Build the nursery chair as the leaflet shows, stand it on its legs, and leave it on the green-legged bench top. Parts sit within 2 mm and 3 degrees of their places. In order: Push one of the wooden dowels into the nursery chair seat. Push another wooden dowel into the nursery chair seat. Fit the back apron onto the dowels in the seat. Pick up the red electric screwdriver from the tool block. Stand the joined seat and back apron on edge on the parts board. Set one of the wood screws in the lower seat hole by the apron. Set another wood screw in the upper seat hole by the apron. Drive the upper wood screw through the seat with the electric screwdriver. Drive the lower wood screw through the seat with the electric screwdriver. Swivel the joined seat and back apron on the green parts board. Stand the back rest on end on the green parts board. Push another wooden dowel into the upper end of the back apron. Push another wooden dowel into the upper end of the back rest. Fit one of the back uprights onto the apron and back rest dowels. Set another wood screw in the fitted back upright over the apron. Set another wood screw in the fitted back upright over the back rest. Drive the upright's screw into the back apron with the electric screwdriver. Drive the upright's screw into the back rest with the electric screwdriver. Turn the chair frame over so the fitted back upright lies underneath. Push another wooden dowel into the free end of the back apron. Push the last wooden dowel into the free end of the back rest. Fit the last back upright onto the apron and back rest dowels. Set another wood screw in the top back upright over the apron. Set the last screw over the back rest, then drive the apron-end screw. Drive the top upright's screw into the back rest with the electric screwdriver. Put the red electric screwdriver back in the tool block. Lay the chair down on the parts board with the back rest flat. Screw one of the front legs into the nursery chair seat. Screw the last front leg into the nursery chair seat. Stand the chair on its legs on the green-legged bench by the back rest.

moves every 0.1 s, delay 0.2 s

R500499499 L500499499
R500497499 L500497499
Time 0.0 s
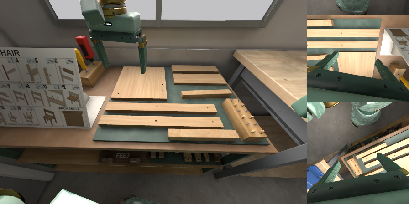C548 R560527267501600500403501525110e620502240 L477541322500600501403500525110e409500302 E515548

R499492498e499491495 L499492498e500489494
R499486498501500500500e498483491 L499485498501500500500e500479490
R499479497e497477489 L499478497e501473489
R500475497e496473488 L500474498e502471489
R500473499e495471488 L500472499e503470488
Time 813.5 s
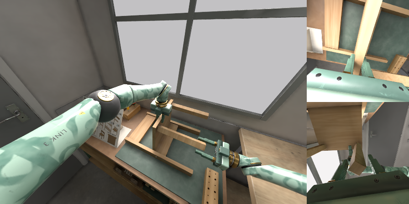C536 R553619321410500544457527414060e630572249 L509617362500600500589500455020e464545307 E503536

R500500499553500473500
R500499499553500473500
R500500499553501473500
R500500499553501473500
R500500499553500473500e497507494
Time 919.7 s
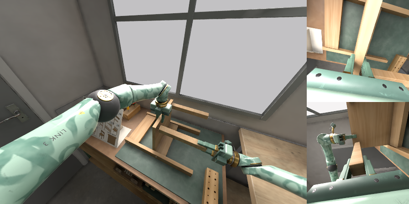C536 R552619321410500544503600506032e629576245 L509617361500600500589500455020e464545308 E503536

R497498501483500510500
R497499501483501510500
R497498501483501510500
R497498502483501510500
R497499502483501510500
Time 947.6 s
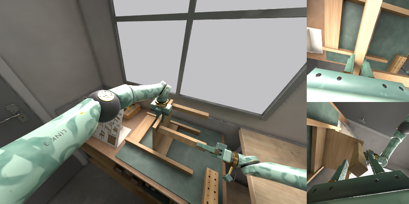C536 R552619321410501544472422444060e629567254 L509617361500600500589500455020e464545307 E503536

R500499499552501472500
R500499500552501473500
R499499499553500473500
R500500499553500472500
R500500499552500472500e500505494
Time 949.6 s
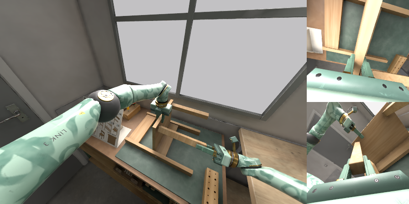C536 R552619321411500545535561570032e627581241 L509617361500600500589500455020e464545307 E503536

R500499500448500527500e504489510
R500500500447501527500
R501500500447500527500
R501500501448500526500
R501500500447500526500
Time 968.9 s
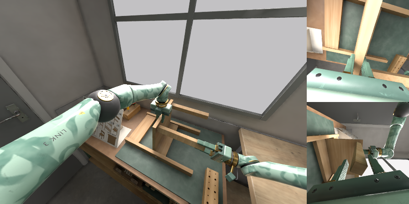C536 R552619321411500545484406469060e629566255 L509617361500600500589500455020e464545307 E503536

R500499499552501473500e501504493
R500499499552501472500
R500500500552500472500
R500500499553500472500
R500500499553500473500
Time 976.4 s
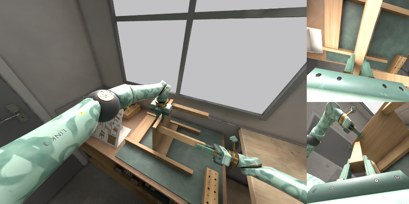C536 R552619321410500544533567566032e628580242 L509617361500600501589500455020e464545308 E503536

R500500500447501527500
R501500501447500527500e502490510
R501501501447500527500
R501501501447500527500
R501502501447500527500
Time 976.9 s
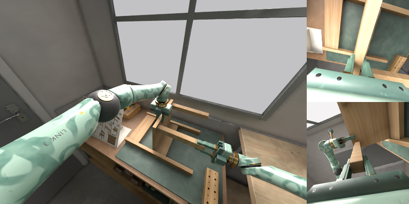C536 R552619321410500544490598481032e629575246 L509617362500600501589500455020e464545308 E503536

R501502500447500527500
R500502500446500527500e501491509
R500502500446500527500
R500502500447500527500
R500503500447500526500
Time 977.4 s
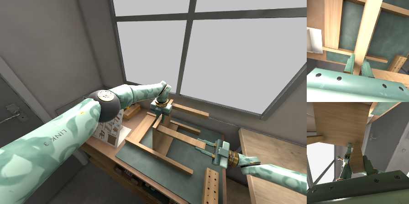C536 R552618321410499545457528414032e629571250 L509617362500600501589500455020e464545308 E503536

R500503499447499527500
R500503499447500527500
R499502498447499527500e499491510
R499502498447499527500
R499502498447499527500
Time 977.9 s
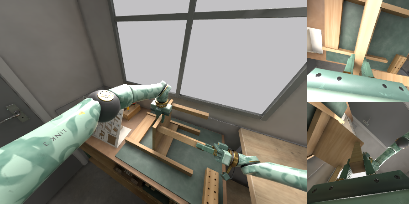C536 R552619322411500545468429437032e630567253 L509617361500600501589500455020e464545307 E503536

R499501498447499528500
R499501498447499528500
R499500498451500526528e498492510
R499500498468500517500
hold
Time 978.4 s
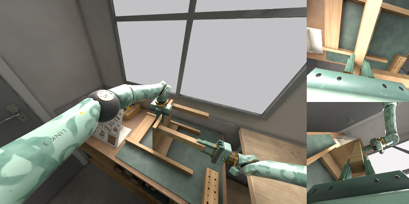C536 R552619322411500545512404526032e629564258 L509617361500600501589500455020e464545307 E503536

hold
hold
hold
R500499499521500489500
R500499499542500478500
R500500499552500473500
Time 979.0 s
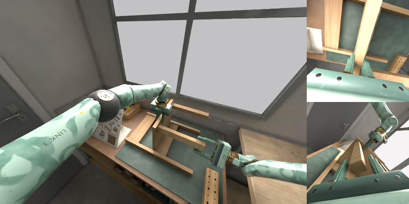C536 R552619321411500545525418551060e628562260 L509617361500600500589500455020e464545307 E503536

R500500499552500473500
R500500499552500472500
R500500499553500472500
R500499499553500473500e501505494
R500499500552500473500
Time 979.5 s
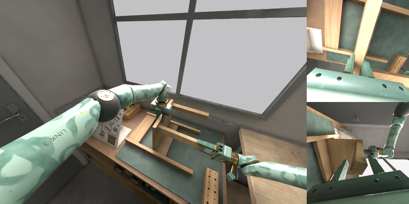C536 R552619321410500545484406469060e629566255 L509617361500600500589500455020e464545307 E503536

R500499500552501473500
R500500499553501473500
R500500498552500472500
R500500499552500472500
R500500499552500473500
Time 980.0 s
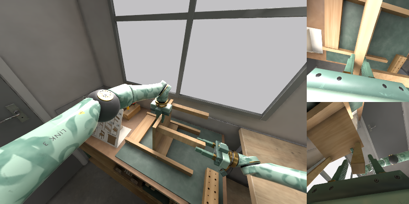C536 R552619321411500545456486411060e630569251 L509617361500600500589500455020e464545307 E503536

R500500499553500473500
R500499499553500473500e499506494
R499499499552501473500
R499500500552501473500
R500500499553500473500
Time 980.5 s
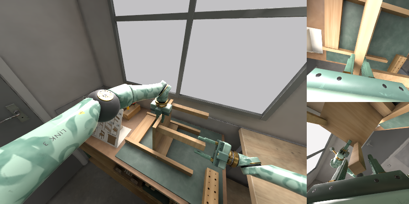C536 R552619321410500544474580447060e629573247 L509617361500600500589500455020e464545307 E503536

R500500499553500473500
R500499499552500473500
R500499499552500473500e498507494
R500499499549500475460
R499500500532500484460
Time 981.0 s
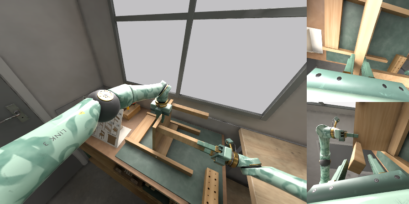C536 R552619321411500545519591537060e628578243 L509617361500600500589500455020e464545307 E503536

R499500500512500494460
R499500500502500499490
R499500500496500502490
R499500500478500511490
R499499500459500521500
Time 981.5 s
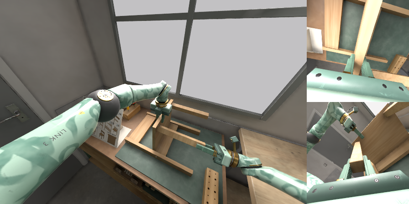C536 R552619321411500545537557574032e627580241 L509617361500600500589500455020e464545308 E503536

R500500500449500526500
R500500500446500528500
R500500501446500528500e503488510
R500500501446500527500
R500501501446500527500
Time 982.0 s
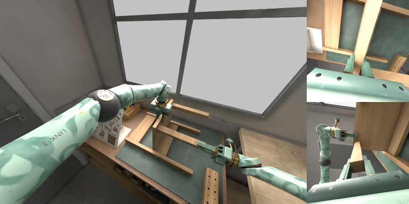C536 R552619321410500545510598520032e628577244 L509617361500600501589500455020e464545308 E503536

R500501501446500528500
R500502501446500528500
R500502501446500527500
R500502501445500527500
R500502500445500528500e500491510
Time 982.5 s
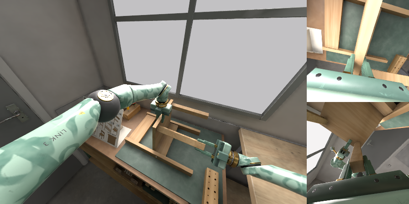C536 R552618321410500545466566433032e629573248 L509617362500600501589500455020e464545308 E503536

R500502500446500528500
R499502500446500527500
R499502500446500528500
R499503499446500528500
R499502499446499528500
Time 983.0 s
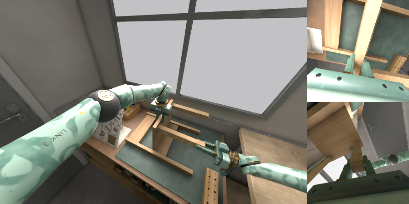C536 R552618322411500545458466416032e630569252 L509617362500600501589500455020e464545308 E503536

R499502499446499528500e498492512
R499501499446500528500
R499501498446500528500
R499501498446500528500
R499501499450500527528
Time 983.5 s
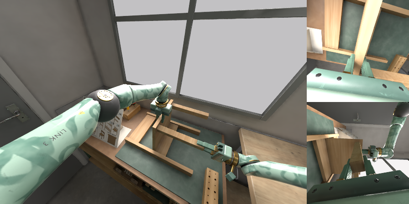C536 R552619322411500545493401487032e629565257 L509617361500600501589500455020e463545308 E503536

R499500499468500518500
R499500499486500507500
R500500499497500501500
hold
hold
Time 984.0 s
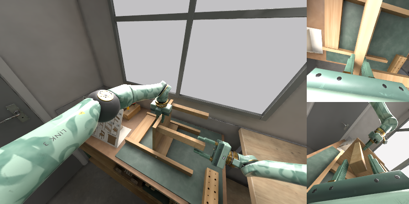C536 R552619321410500545525418551060e628563260 L509617361500600501589500455020e464545308 E503536

R500499500521500489500e501500498
R500499500542500478500
R500500499552500473500
R501500499552501473500
R501500499553501473500
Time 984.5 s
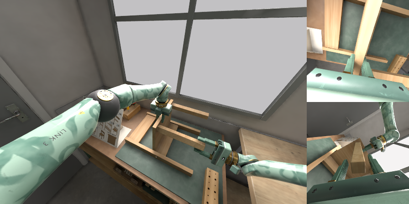C536 R552619321410500544508402516060e629563259 L509617361500600501589500455020e464545307 E503536

R500500499552500472500
R500500499552500472500
R500499499552500472500e501505494
R500499499553500473500
R500499500553500473500
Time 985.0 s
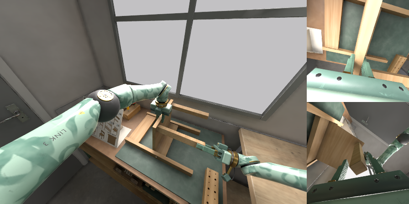C536 R552619321410500544465438430060e629568254 L509617361500600501589500455020e464545308 E503536

R500500499552500473500
R500500499552501473500
R500500499552501473500
R500500500552500472500
R500499500552500472500e499505495
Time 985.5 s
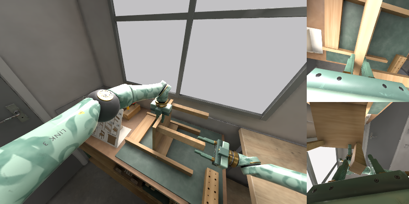C536 R552619321411500545459539417060e630571250 L509617361500600501589500455020e464545308 E503536

R499500499553500473500
R499500499553500473500
R500500499552500473500
R500499499552500473500
R500499499552500473500
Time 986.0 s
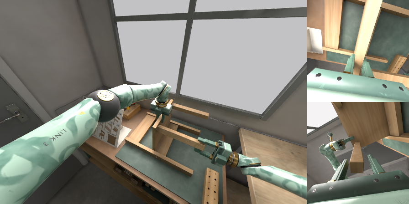C536 R552619321411501545496600491060e629575246 L509617361500600501589500455020e464545307 E503536

R500500499552500473500e497508494
R500500499549500475460
R500500500532500484460
R499500500512500494460
R499500500502500499490
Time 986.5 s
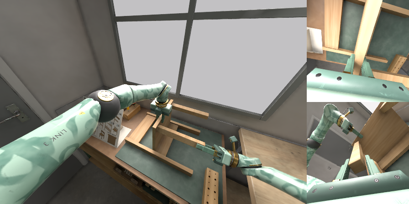C536 R552619321411501545536561571033e628579242 L509617361500600500589500455020e464545307 E503536

R499500499497500502490
R500500500481500510490
R500500500464500519500
R500500500455500524500
R500500500450500526500
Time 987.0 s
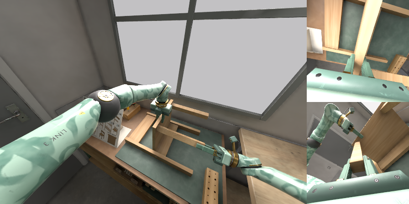C536 R552619321411500545532571563032e628580242 L509617362500600500589500455020e464545308 E503536

R500500501447500527490e503489510
R501499502447500528490
R501499503447500527460
R501500503447501527500
R503506504448501525500
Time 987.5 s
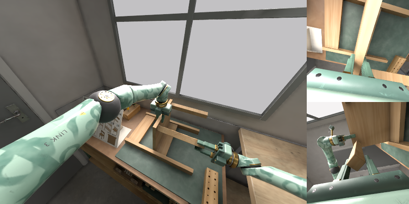C536 R551618321410499544494599490033e629576245 L509618362500600501590500457020e464546307 E503536

R502505504450500524500
R502504503464500516500
R501502500517501491500 L501500500500500500500
R500503500529501486500
hold
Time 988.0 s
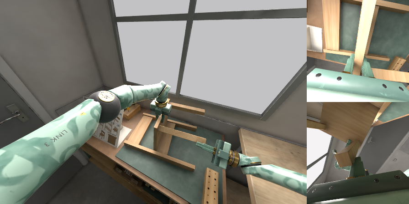C536 R552617321410499544465563430000e630572248 L509618362500600501591500459021e464546308 E503536

hold
hold
R501500501489500505500
R501500501478500511500 L501500500
R501501501473500513500
R501502501475499512500
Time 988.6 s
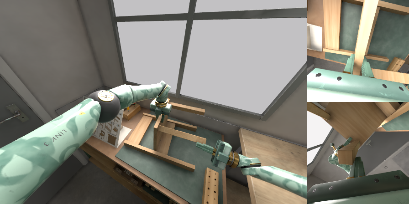C536 R552618321410498544471578444000e629574247 L509617362500600501592500461021e464546308 E503536

R501503500483499508500
hold
hold
hold
R500506500488500505500
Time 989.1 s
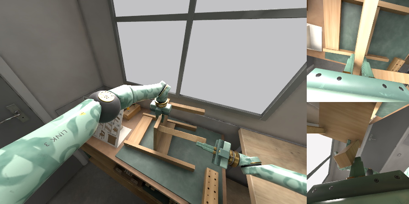C536 R552617321410498544461551423000e630572248 L509618362500600501592500461021e464546308 E503536

R500506501478500510500
R500507501472499513500
R501507501473499512500e499496507
R501509500482499507500e499497506
R501510501491500503500
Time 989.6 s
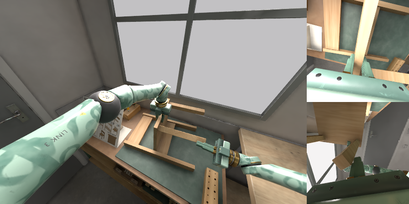C536 R552616321410497544457527414000e630571249 L509618363500600501592500461021e464546308 E503536

hold
hold
R500510500487500504500
R500510500477499510500
R500510501472499513500
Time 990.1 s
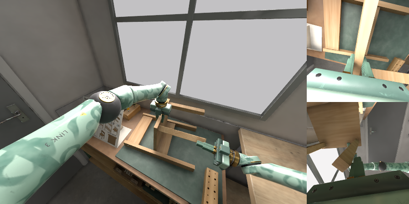C536 R552616321410497544456512411000e630570250 L509618363500600501592500461021e465546308 E503536

R501510501473499512500
R500506502482499508500
hold
R501501502498500501500
hold
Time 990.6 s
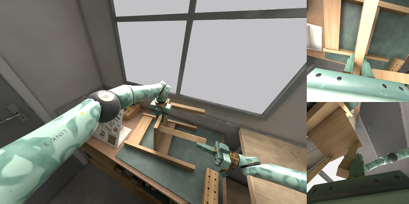C536 R552618320410499543459470414000e630569251 L509618362500600501592500461021e464546308 E503536

R500501501498500501500
R501501501489500506500
R501501501479500510500
R501501502474500513500
R501501502475499512500
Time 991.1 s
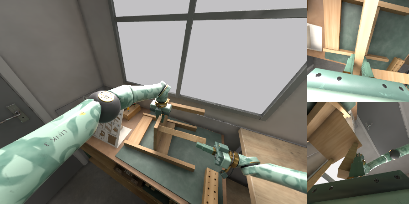C536 R551618321410498543461459418000e630569252 L509618362500600501592500461021e464546308 E503536

R501502502484500508500
R501504502493500503500
hold
hold
R501504501489500505500
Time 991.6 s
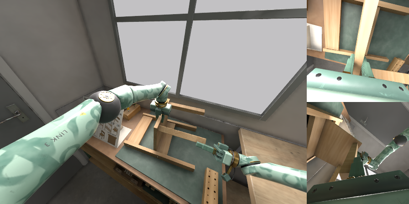C536 R551617321410498543469433432000e630568253 L509618362500600501592500462021e464546308 E503536

R501504502479500510500
R501505501475499512500
R500506501475499512500e498497508
R500508501474499512500
R500509501473499512500
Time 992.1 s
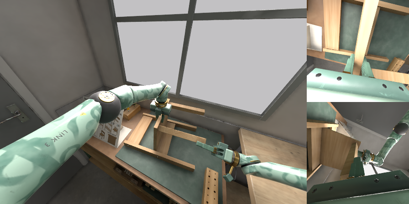C536 R552616321410497543479415451000e630567254 L509618363500600501592500462021e464546308 E503536

R500510501473499512500
R500511500474499511500
R500511501482499507500
hold
hold
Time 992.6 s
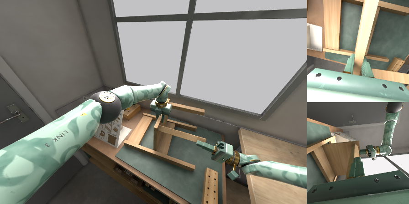C536 R552617321410498543498400491000e630565256 L509618363500600501592500462021e465546308 E503536

hold
R501501501499501500540
R501501501499501500540
R503507501499501498540
R500500502500500500520
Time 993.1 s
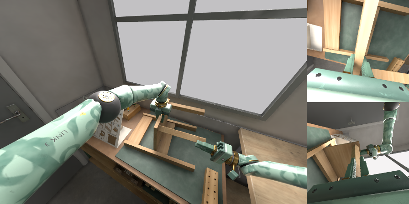C536 R551618321410498543500400494031e629565257 L509618363500600501592500462021e464546308 E503536

hold
hold
R500500500503500498500
R500500500519501490500
R501500500537501481500
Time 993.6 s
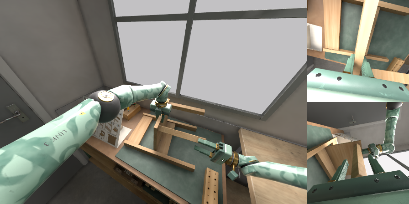C536 R552618321410498543499400494060e629566257 L509618362500600501592500462021e464546308 E503536

R501500500546501477500
R501500500548501476500
R500500500548501475500e501504494
R501496502549502476500
R500493503551502476500
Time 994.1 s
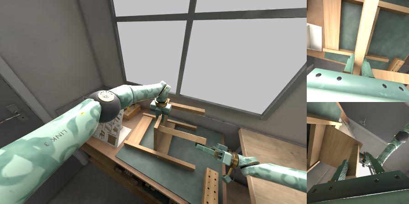C536 R551620320410499543469432433061e629568253 L509618362500600501593500462021e464546307 E503536

R499490501552501476500
R500489501552501476500
R500488503553501476500
R499488503553501476500
R499486503554501477500e501503494
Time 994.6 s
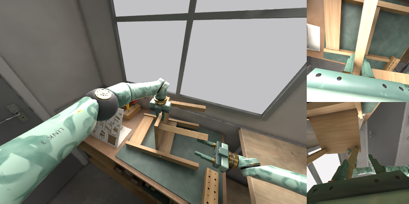C536 R552621320410502544458521412060e629572250 L509614363504600499592496462021e463544308 E503536

R498490504553501476500
R498490505552501475500
R498490505552501475500
R498491504548501477460
R498500499530501484460
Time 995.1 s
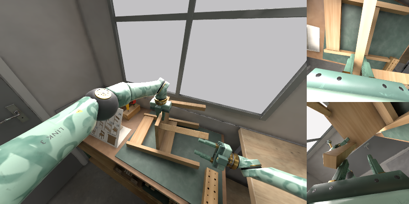C536 R552620320410499544484593468059e629575246 L510614363505600500592496462021e462544308 E503536

R499500499512500494460
R499500499502500499476
hold
R500500500500500500500
R500500500498500501500
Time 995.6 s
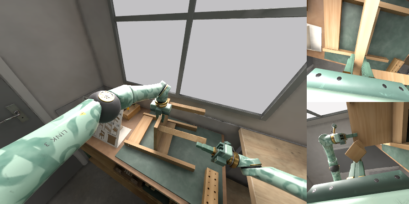C536 R551618320410498544501600505000e628577244 L509618362500600501592500462020e464546307 E503536

R500500500491500504500
R500500500483500508500
R500500500479500511500
R500501500479500511500
R500501500486500507500
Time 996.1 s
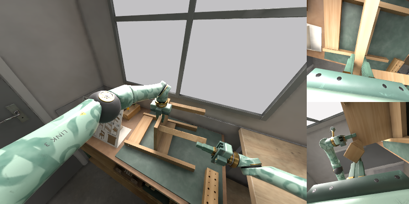C536 R551618320410498544493599490000e629576244 L509618362500600501592500462020e464546307 E503536

hold
R500501500
hold
R500501500497500500500
R500501500489500504500
R500501500481500509500
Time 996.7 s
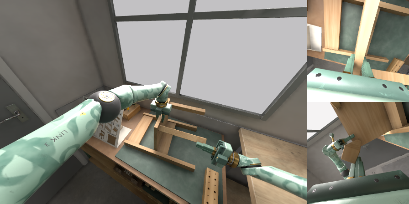C536 R551618321410498544485596475000e629575245 L509618362500600501592500462020e464546307 E503536

R500501500476500512500
R500501500475500512500
R500502500474500512500e501494506
R500502500474500512500
R500502500475500512500
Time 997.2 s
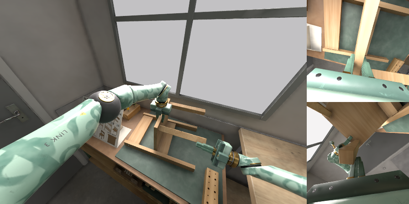C536 R551617321410498544472580447000e629574246 L509618362500600501592500462020e464546307 E503536

R500503499477499511500
R500505499484499507500
hold
hold
hold
